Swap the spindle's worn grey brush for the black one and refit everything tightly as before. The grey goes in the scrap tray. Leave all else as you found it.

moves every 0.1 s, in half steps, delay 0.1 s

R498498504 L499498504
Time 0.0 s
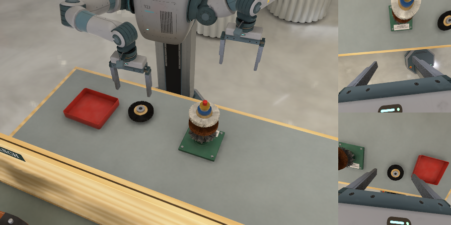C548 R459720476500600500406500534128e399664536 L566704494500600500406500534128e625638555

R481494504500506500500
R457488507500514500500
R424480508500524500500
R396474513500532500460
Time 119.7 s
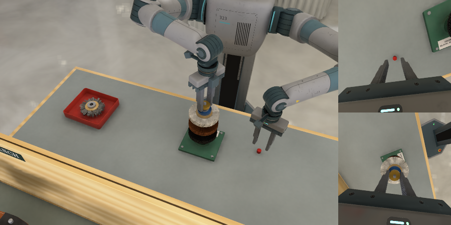C548 R529717450500600500585500553036e476652516 L588761435500600500421500562045e667676462

R500496500500646500500e521468507
R500496500500644500500
R500496500500644500500
R498496500500644500500e527464510
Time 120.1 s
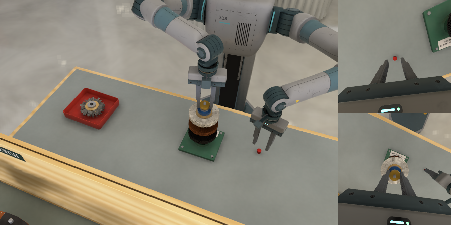C548 R529717450500600500597500474036e478646518 L588761435500600500421500562045e667676462

R498496500500646498500
R498496500500646500500
R498496500500644500500
R498496500500644500500
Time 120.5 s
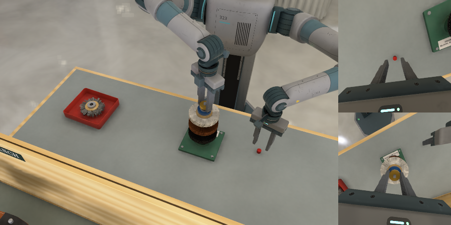C548 R529717450500600500546500411036e482640520 L588761435500600500421500562045e667676462

R498496502500644500500e541462512
R498496502500638500500
R498496502500600500500
hold
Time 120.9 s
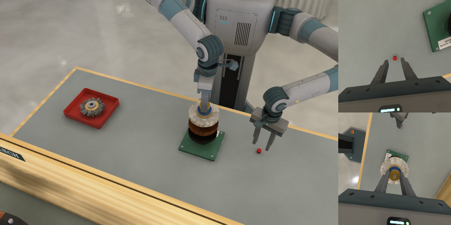C548 R529717450500600500467500405036e488633523 L588761435500600501421500562045e667676462

hold
hold
hold
hold
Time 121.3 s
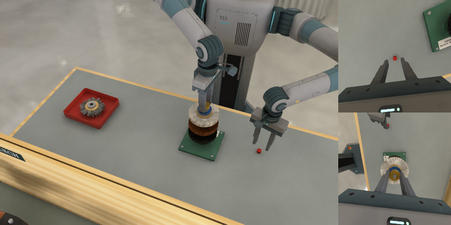C548 R529717449500600500446500416036e490631524 L588761435500600501421500562045e667676462

R498496502500500500518
hold
hold
hold
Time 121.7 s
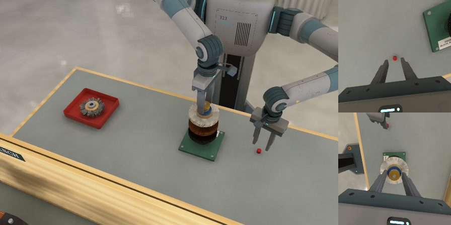C548 R529717449500600500446500416054e490631524 L588761435500600501421500562045e667676462

R499498504500490500500
R499500504500476500500
R499500504500444500500
R499502504498408500500
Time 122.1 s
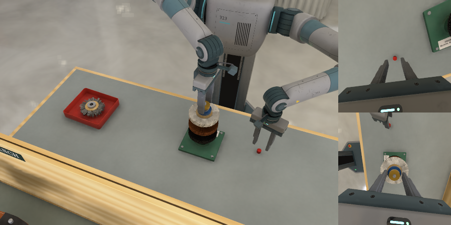C548 R529717449500600500452500412054e490632523 L588761435500600500421500562045e667676462

R498500502498378500500
R497500504500364500500
R498498502500358500500
R499498504500356500500
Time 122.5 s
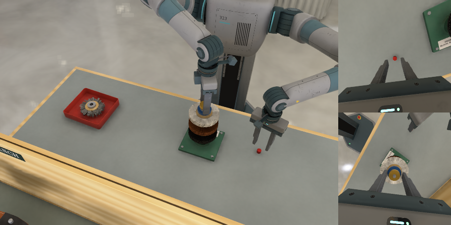C548 R529717449500600500517500401054e485637522 L588761435500600500421500562045e667676462

R500498502500356500500
R499498504500356500500e480540483
R498498502500356500500
R497498504500356500500
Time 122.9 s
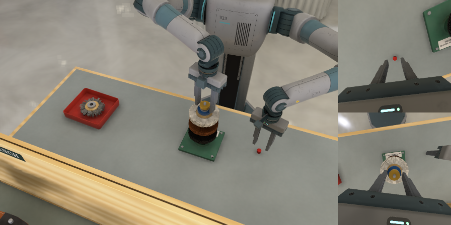C548 R529717449500600500584500445054e480644519 L588761435500600500421500562045e667676462

R499498504500356498500
R499500504500356498500
R498500502500356498500e488538486
R498498502498356500500
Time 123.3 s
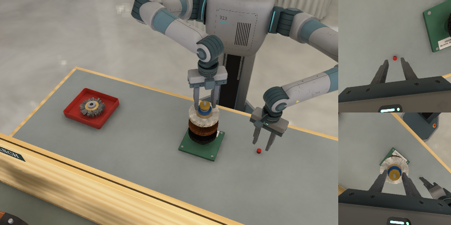C548 R529717449500600500597500524054e477650517 L588761435500600500421500562045e667676462

R500498502498356500500
R499498504498356500500
R499500504500356500500
R497498504500356500500
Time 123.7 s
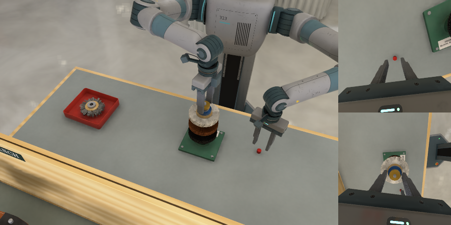C548 R529717449500600500548500588054e475655515 L588761435500600500421500562045e667676462

R500498502500356500500e500530488
R499498504500356500500
R499498504500356500500
R499498504500356500500
